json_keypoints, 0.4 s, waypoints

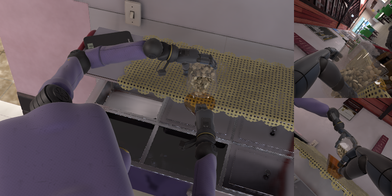R 529 234 1287, 29 71 -64, 25 59 77, 0, tips 17 36 105, 26 49 106, 7 49 106. L 576 364 1376, 57 -7 -82, -76 35 -55, 83, tips 16 16 101, 26 -97 104, 7 -97 104. Camera 44 -616 2379, 22 65 -73, 95 -30 2
{"right": {"points": [494.3, 149.4, 1363.8, 526.8, 228.4, 1278.9, 531.7, 240.3, 1294.2], "thumb": [16.9, 35.9, 104.6], "index": [26.3, 48.8, 106.1], "middle": [7.2, 48.7, 106.1]}, "left": {"points": [508.6, 372.5, 1475.0, 537.6, 381.5, 1348.1, 615.4, 346.0, 1404.8], "thumb": [16.4, 15.7, 101.5], "index": [26.3, -97.0, 103.6], "middle": [7.2, -97.0, 103.6]}}

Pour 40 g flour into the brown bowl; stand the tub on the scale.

{"right": {"points": [493.7, 148.4, 1364.1, 526.3, 227.5, 1279.2, 531.3, 239.6, 1294.9], "thumb": [19.7, 54.6, 95.8], "index": [26.3, 37.7, 102.0], "middle": [7.2, 34.2, 96.7]}, "left": {"points": [505.2, 361.6, 1476.1, 536.4, 377.0, 1350.3, 613.2, 338.7, 1406.5], "thumb": [16.8, -2.8, 106.2], "index": [26.3, -82.3, 106.3], "middle": [7.2, -89.3, 105.3]}}
